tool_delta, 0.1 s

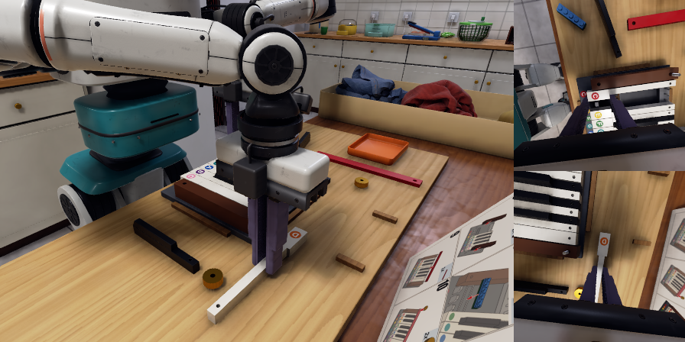R 13 306 329, 0 100 1, 78 1 -63, 12. L -25 287 639, 0 100 0, 78 0 -62, 49. Base. Camera 1145, 0 46 89, 100 0 0

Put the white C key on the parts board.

R501500500500500500515 L500500500500500500494
